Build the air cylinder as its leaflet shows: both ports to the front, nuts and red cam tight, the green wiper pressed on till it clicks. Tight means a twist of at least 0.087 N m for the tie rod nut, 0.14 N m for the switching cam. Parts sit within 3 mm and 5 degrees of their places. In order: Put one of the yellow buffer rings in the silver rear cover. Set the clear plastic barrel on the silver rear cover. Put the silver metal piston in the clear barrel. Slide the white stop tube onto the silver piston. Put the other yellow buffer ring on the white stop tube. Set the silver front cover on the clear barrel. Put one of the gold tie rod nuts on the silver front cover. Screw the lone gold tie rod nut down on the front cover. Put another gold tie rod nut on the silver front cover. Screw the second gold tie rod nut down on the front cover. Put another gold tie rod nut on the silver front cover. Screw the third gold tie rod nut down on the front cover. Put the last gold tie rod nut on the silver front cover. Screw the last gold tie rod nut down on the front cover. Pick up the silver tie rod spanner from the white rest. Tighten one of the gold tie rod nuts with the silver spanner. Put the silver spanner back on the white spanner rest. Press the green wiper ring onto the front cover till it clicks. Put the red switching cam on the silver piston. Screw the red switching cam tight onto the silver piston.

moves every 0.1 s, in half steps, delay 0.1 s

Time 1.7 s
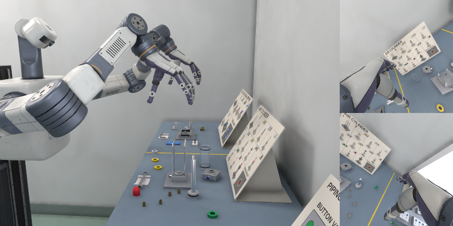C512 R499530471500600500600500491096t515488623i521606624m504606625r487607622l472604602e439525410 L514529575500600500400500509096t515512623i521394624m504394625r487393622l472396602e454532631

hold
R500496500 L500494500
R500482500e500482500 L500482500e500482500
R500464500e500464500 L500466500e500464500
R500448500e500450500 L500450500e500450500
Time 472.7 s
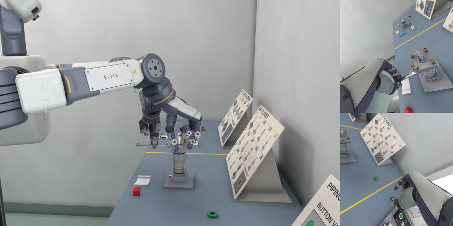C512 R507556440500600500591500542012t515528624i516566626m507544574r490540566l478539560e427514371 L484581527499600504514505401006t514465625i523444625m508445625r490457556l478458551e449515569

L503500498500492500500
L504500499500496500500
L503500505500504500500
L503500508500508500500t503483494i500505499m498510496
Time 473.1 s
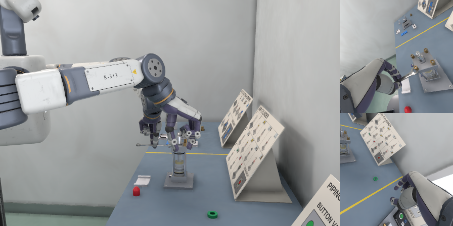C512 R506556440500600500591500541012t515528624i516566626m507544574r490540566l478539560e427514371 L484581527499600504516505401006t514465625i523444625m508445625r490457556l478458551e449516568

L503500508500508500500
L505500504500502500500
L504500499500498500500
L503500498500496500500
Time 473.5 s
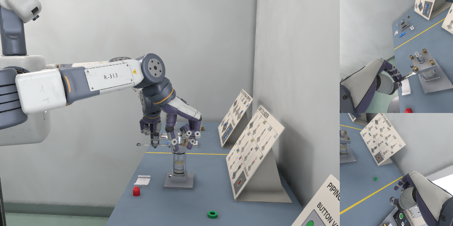C512 R507556440500600500591500542012t515528624i516566626m507544574r490540566l478539560e427514371 L484581528499600504513504401006t514465625i525444626m507445626r490457556l478458551e449515569

hold
hold
hold
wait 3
L497500507500510500500
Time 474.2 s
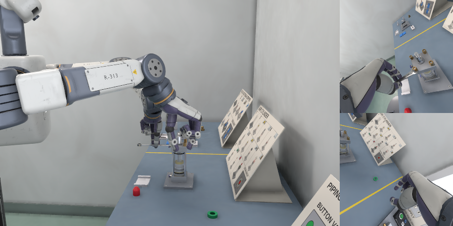C512 R507556440500600500591500542012t515528624i516566626m507544574r490540566l478539560e427514371 L485581528499600504514504401006t515465625i525444626m507445626r490457556l478458551e449516569

L499500513500518500500
L499500513500518500500
hold
hold
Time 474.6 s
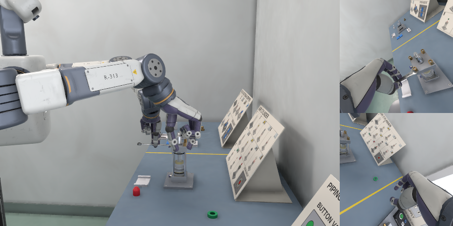C512 R506556441500600500591500542012t515528624i516566626m507544574r490540566l478539560e427514371 L484581530499600504504504400006t515465625i525444626m507445626r490457556l478458551e449515572

hold
L499498506500510500500e497484507
L498498511500520500500e494470513
L499498513500518500500e495470511
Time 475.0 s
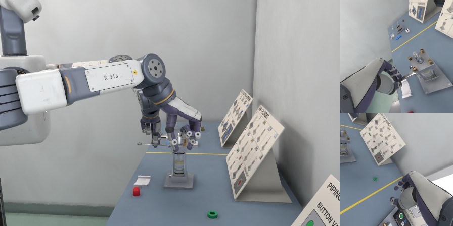C512 R507556440500600500591500541012t515528624i516566626m507544574r490540566l478539560e427514371 L484581530500600505498505400006t515465625i525444626m507445626r490457556l478458551e448512573

L500500507500510500500
hold
hold
hold
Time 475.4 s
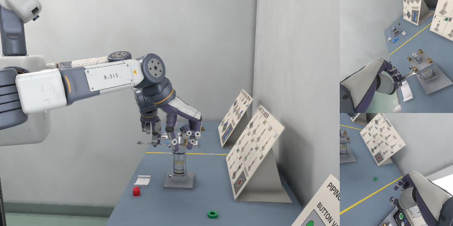C512 R507556440500600500591500542012t515528624i516566626m507544574r490540566l478539560e427514371 L484581531500600505494504400006t515465625i525444626m507445626r490457556l478458551e448510573

L500500507500510500500e496482505
L501500512500520500500e492466510
L501498512500520500500e492468510
Le496484505
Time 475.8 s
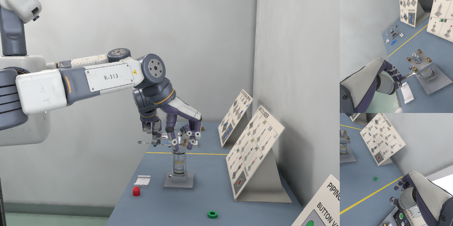C512 R507556440500600500591500542012t515528624i516566626m507544574r490540566l478539560e427514371 L484581533500600505485505401006t515465625i525444626m507445626r490457556l478458551e447506575

hold
hold
L502502506500510500500
L501500512500520500500t503484495m499511494
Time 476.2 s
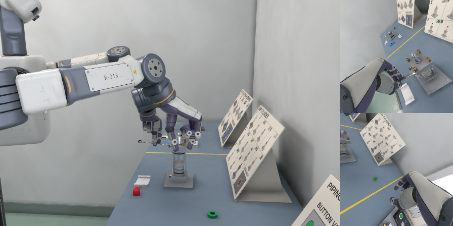C512 R507556440500600500591500542012t515528624i516566626m507544574r490540566l478539560e427514371 L485581533500600505482505402006t515465625i525444626m507445626r490457556l478458551e447505575

L501500512500520500500
hold
hold
hold
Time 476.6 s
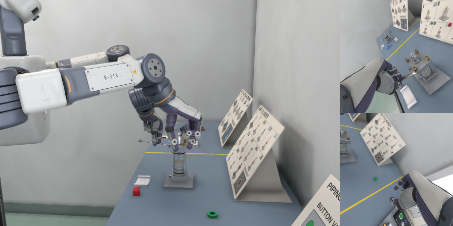C512 R507556440500600500591500542012t515528624i516566626m507544574r490540566l478539560e427514371 L485581534501600504473505404006t515466625i525444626m507445625r490457556l478458551e446504577

hold
L503500508500510500500
L503500512500520500500
L503500512500518500500
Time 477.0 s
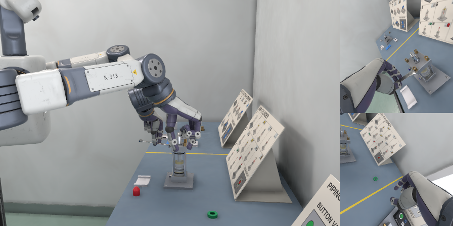C512 R507556440500600500591500542012t515528624i516566626m507544574r490540566l478539560e427514371 L485581535501600505468505405006t515466625i525444626m507445625r490457556l478458551e446504579

hold
L501500502500502500500
hold
hold
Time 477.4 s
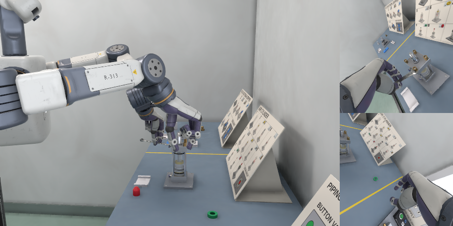C512 R507556440500600500591500542012t515528624i516566626m507544574r490540566l478539560e427514371 L485581536501600504464505407006t515466625i525444626m507445625r490457556l478458551e445503580

hold
L502500506499512498500
L505500511500522500500
L505498511500518500500
L503498505500508500500
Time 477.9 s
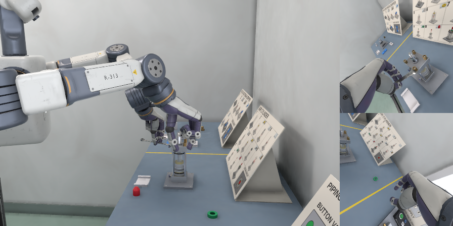C512 R507556440500600500591500542012t515528624i516566626m507544574r490540566l478539560e427514371 L486581537502600504458504410006t515466625i525444626m507445625r490457556l478458551e444503582

hold
hold
L503500505500512500500
L505500511500522500500e491488518
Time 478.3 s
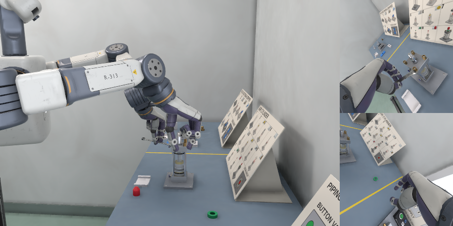C512 R507556440500600500591500542012t515528624i516566626m507544574r490540566l478539560e427514371 L486581537502600504454504411006t515466625i525444626m507445625r490457556l478458551e444502583

L503500512
L502500506500508500500
hold
hold
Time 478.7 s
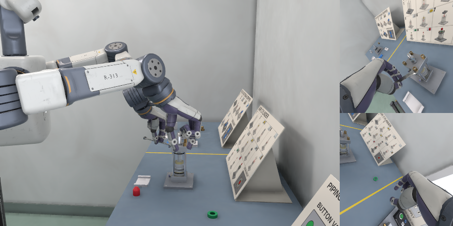C512 R506556441500600500591500542012t515528624i516566626m507544574r490540566l478539560e427514371 L487581539502600504445504416006t516466625i525445626m507445625r490457556l478458551e443501586

hold
hold
L503500505500512500500
L507500510500522500500
L507500510
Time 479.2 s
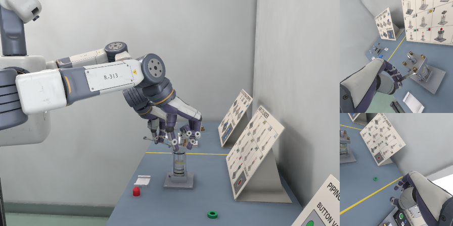C512 R507556440500600500591500542012t515528624i516566626m507544574r490540566l478539560e427514371 L487581540502600504442504419006t515466625i525444626m507445625r490457556l478458551e442500588

L503500505500508500500
hold
hold
L503500505500512500500t501483494m499510495
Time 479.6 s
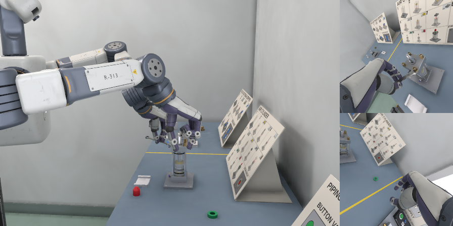C512 R507556440500600500591500542012t515528624i516566626m507544574r490540566l478539560e427514371 L488581540502600504437504423006t515466625i525444626m507445625r490457556l478458551e441500589

L507500510500522500500
L507500510500520500500
hold
hold
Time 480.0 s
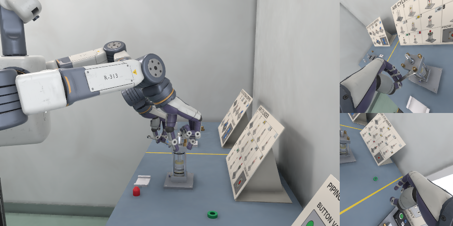C512 R507556440500600500591500542012t515528624i516566626m507544574r490540566l478539560e427514371 L489581542503600503429504429006t515466625i525444626m507445625r490457556l478458551e440500592

hold
L506500506500510500500
L509500511498520501500e489494519
L509500511499518498500e489492519
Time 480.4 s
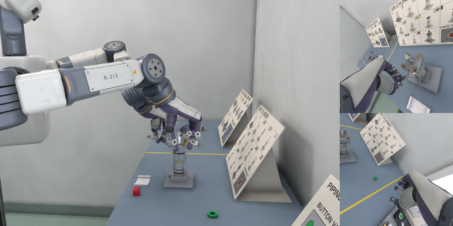C512 R507556440500600500591500541012t515528624i516566626m507544574r490540566l478539560e427514371 L489581542503600503428504431006t515466625i525445626m507446625r490457556l478458551e440500593

L506500508499510498500m499507496
Lt500481494m499505497
hold
hold
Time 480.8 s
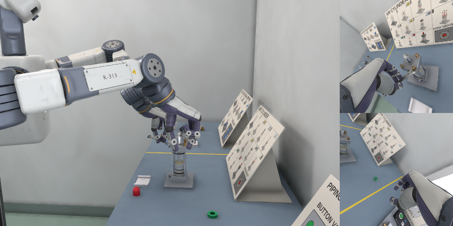C512 R506556440500600500591500542012t515528624i516566626m507544574r490540566l478539560e427514371 L489581542503600502422504438006t516468625i524446625m506448624r490457556l478458551e438499595

hold
L502500503500490500500
L500500500500482500500i499503499m500504498
L496500498500478500500
L494500494502480499500
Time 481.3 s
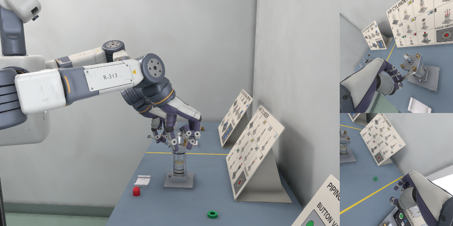C512 R506556440500600500591500542012t515528624i516566626m507544574r490540566l478539560e427514371 L489581542503600502425504434006t516468625i524446625m506447624r490457556l478458551e439499594

L494500494501482502500
L494500494501486502500t500482494i499505498m499508496
hold
L499500498
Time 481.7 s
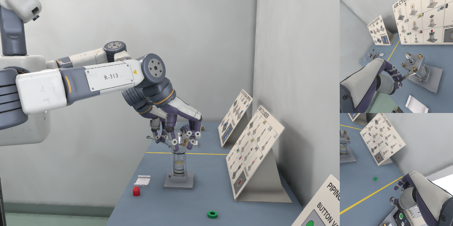C512 R507556440500600500591500542012t515528624i516566626m507544574r490540566l478539560e427514371 L488581541502600503434504425006t515466625i525444626m507445625r490457556l478458551e441500590

hold
hold
L500500500500498500500
L499500498
L497500499500498500500
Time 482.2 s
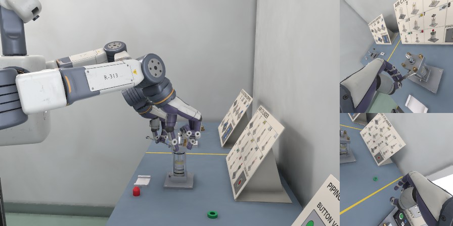C512 R507556440500600500591500542012t515528624i516566626m507544574r490540566l478539560e427514371 L488581541502600503435504424006t515466625i525445626m507445625r490457556l478458551e441500590

hold
L496500501500498500500
L494500502
L491500504
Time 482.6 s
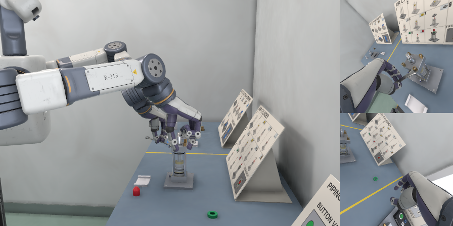C512 R507556440500600500591500542012t515528624i516566626m507544574r490540566l478539560e427514371 L487581541502600503435504424006t515465625i525444626m507445625r490457556l478458551e441500590

L489500505
L487498506
L487498506
L487500506
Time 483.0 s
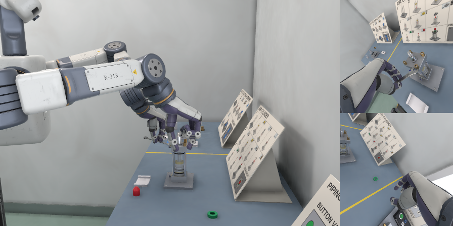C512 R507556440500600500591500542012t515528624i516566626m507544574r490540566l478539560e427514371 L485581542502600503436504424000t515457622i524448625m506449623r490457556l478458551e440500591

L489500505t502493498i498504499m499503499
Lt501493497i498504498m499504498
Lt500502502i500502501m500501502r500503510l501502508
hold
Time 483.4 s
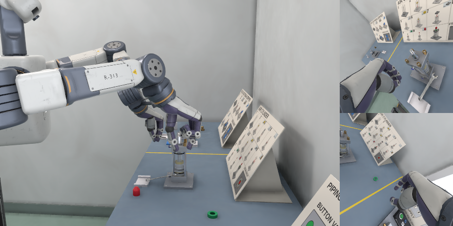C512 R507556440500600500591500542012t515528624i516566626m507544574r490540566l478539560e427514371 L484581542502600503435504424000t515456622i523448624m506449624r490457557l478459552e440500592

Lt500500502
Lt500497499i500503499m500502499
Lt501492497i499505498m500504497r500499498l500500499
Lt501489496i498506498m500506497r500500497l500500497
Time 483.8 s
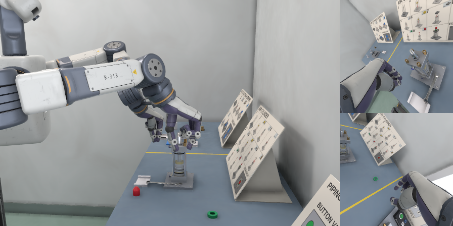C512 R507556440500600500591500542012t515528624i516566626m507544574r490540566l478539560e427514371 L484581542502600503436504424000t515458624i524450626m506450625r490460566l479461559e440500592

Lt501486495i498507497m499507497r500500497
L494504499500498500500t501489496i498505498m499504498
L486510497500494500500t501500498i500496499m500496499r500500501l501500501e503498493
L466522492500488500500t500512500i501488500m501486500r500500502l500500502
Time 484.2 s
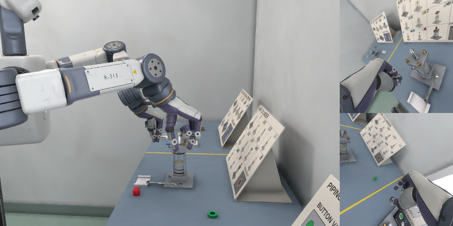C512 R507556440500600500591500542012t515528624i516566626m507544574r490540566l478539560e427514371 L483582542502600503437504423000t515457623i523449625m506449625r490460563l479461557e440500592

L443534487500482500500t500516501i501486501m501485500r500500502
L425548480500476500500i500488501m500489501r500500502l500500502
L419556479500472500500e522544468
L437558474501470502500e525546457
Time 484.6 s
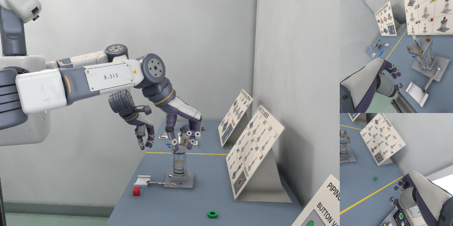C512 R507556440500600500591500542012t515528624i516566626m507544574r490540566l478539560e427514371 L470590539502600503448504414023t515472624i524434626m506434625r490460566l479461559e443505588

L472558473501470502500
L519558468501472502500
L562556466500472500500
L585552465500474500500
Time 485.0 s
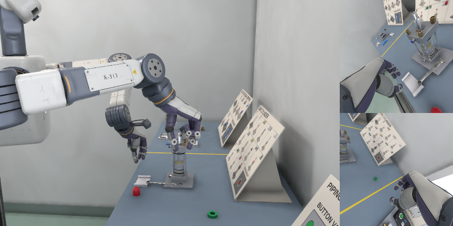C512 R507556440500600500591500541012t515528624i516566626m507544574r490540566l478539560e427514371 L471601533501600504466504406024t515473624i524434626m506434625r490460566l479461559e448516578

L591548466500476500500e511576447
L575540472500480500500e506584458
L554530481500486500500e500576474
L531518492499492498500e496548491
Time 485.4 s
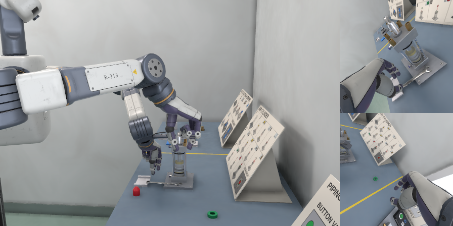C512 R507556440500600500591500541012t515528624i516566626m507544574r490540566l478539560e427514371 L485609528500600505479505402024t515473624i524434626m506434625r490460566l479461559e449530569

L513506498
L504502499
hold
hold
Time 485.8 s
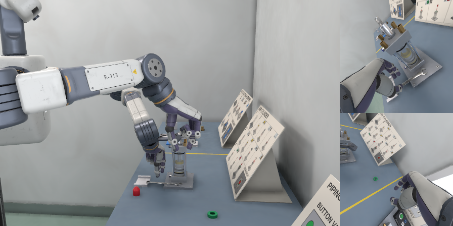C512 R506556441500600500591500542012t515528624i516566626m507544574r490540566l478539560e427514371 L487610527500600504481504402024t515473624i524434626m506434625r490460566l479461559e449533569

L500500500
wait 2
L500506500
L500514500e497522502
L499528498e492544503
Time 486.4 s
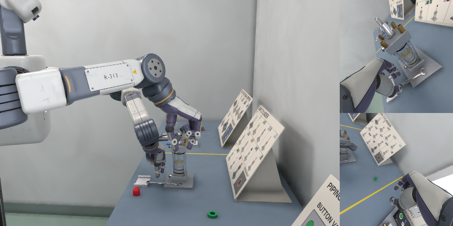C512 R507556440500600500591500542012t515528624i516566626m507544574r490540566l478539560e427514371 L487610527501600504481504402024t515473624i524434626m506434625r490460566l479461559e449533569

L499538498e489554502
L500540500e489554498
L500536500e487550499
L498526501501500497500e488540503
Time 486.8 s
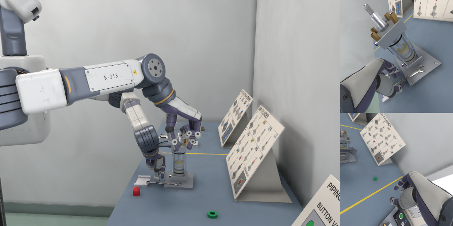C512 R507556440500600500591500542012t515528624i516566626m507544574r490540566l478539560e427514371 L487617527500600504480504402024t515473624i524434626m506434625r490460566l479461559e446544569

L498516501e491528501
L500508500
hold
hold
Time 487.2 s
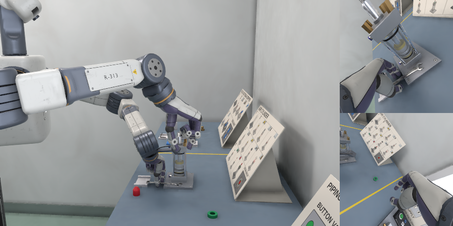C512 R507556440500600500591500542012t515528624i516566626m507544574r490540566l478539560e427514371 L487620527501600504480505402024t515473624i524434626m506434625r490460566l479461559e445547569

hold
Lt500494500i500507500m500505500
hold
Lt500495500i500507499m500505500
Lt500495500i500507499m500505500
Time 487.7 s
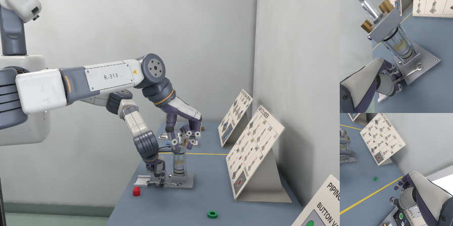C512 R507556440500600500591500542012t515528624i516566626m507544574r490540566l478539560e427514371 L487620527502600504480505402014t515468624i524440626m506439625r490460566l479461559e445547569

Lt500496500i500506500m500505500
Lt500501500i499500500m500505500
Lt500496499i499502499m500502499
L500498500t501490497i499504498m500503498r500500499l500500499e498508501
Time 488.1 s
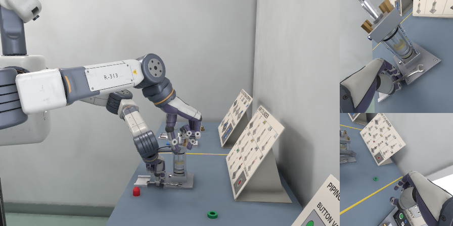C512 R507556440500600500591500542012t515528624i516566626m507544574r490540566l478539560e427514371 L487620527502600504480505402009t515468625i524443626m506443626r490460566l479461559e445547569

L500496500t502484495i499507498m500504497r500500497l500500497e495514503
L498494501t502484495i499508497m500506497l501500497e494516506
L498488501t501485495r500500497e496508505
L500482500r500500497l501499498
